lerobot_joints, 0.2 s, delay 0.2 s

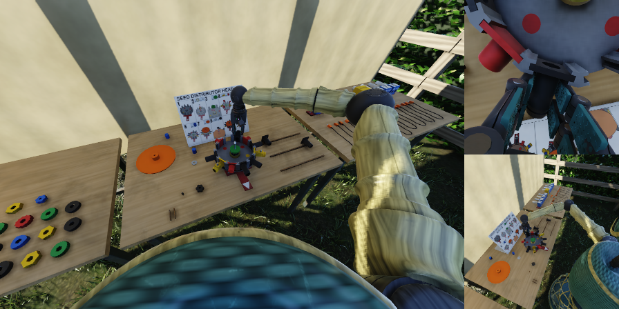R joints 95 31 76 89 95 78 -111, 821 -84 905, 0 0 -100, 21 98 0, 27. Torso joints 645. Base. Head -4 48. Camera 129 -6 1492, 67 -4 -74, -6 -100 0
{"j1.pos": 95.4, "j2.pos": 31.0, "j3.pos": 75.7, "j4.pos": 89.1, "j5.pos": 94.8, "j6.pos": 78.4, "j7.pos": -110.9, "grip.pos": 24, "t1.pos": 645.0, "forward.pos": 0.0, "left.pos": 0.0, "turn_left.pos": 0.0, "pan.pos": -3.7, "tilt.pos": 48.0}

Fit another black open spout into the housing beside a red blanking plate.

{"j1.pos": 95.4, "j2.pos": 31.0, "j3.pos": 75.6, "j4.pos": 89.0, "j5.pos": 94.8, "j6.pos": 78.4, "j7.pos": -110.9, "grip.pos": 36, "t1.pos": 645.0, "forward.pos": 0.0, "left.pos": 0.0, "turn_left.pos": 0.0, "pan.pos": -3.7, "tilt.pos": 48.0}
